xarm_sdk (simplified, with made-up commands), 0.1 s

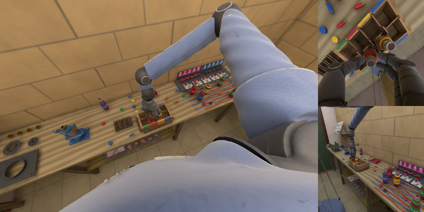R 537 -70 974, -1 -2 -100, -63 -78 2, 32, tips 0 -28 176, 15 27 178, -15 26 178. Base. Head -15 57. Camera 125 -23 1724, 52 -14 -84, -26 -97 0
arm.set_servo_cartesian([536.8, -70.4, 974.4, 178.6, -0.5, -38.8])
arm.set_gripper_position(177)
arm.move_thumb(0.0, -27.9, 176.3)
arm.move_index(15.2, 26.6, 177.6)
arm.move_middle(-15.2, 26.1, 177.7)
base.move(0.0, 0.0, 0.0)
head.move(-14.9, 56.9)

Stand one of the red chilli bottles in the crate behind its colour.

arm.set_servo_cartesian([537.1, -71.2, 983.6, 178.6, -0.5, -38.7])
arm.move_thumb(0.0, -27.6, 176.4)
arm.move_index(15.2, 26.9, 177.4)
arm.move_middle(-15.2, 26.3, 177.6)
